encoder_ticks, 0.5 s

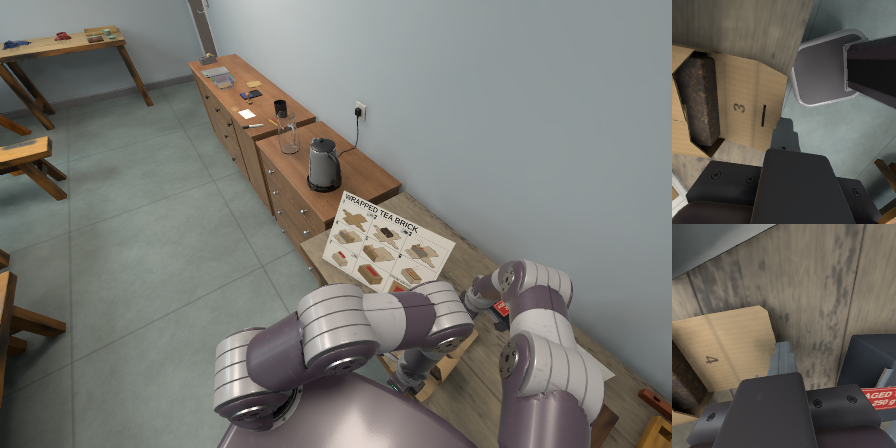R joints 1 76 11 68 -9 18 -58, 541 -211 35, 11 -5 -99, 90 -42 12, 0. L joints -52 54 41 85 -43 0 -20, 256 -66 32, 0 -1 -100, -90 43 0, 0. Torso joints 860. Base. Camera 15 30 934, 61 27 -75, 41 -91 0
2063,2916,2178,2827,1943,2249,1393,0,1452,2664,2516,3011,1558,2045,1823,0,860,0,0,2048

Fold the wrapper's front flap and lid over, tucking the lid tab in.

2065,2912,2166,2832,1992,2289,1344,0,1454,2664,2514,3007,1556,2046,1821,0,859,0,0,2048
